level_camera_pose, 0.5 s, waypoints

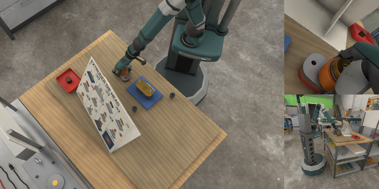R -95 1307 702, 2 100 -5, -93 0 -37, 55, tips 15 12 124, 21 82 125, 4 83 125. Base. Camera 2137, 1 92 39, 100 -1 0
R476827426502600495407500463055t500500500i500500500m500500500 B500500500

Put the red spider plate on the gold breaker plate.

R476827426502600495407500463035t504545486i499468492m500481496
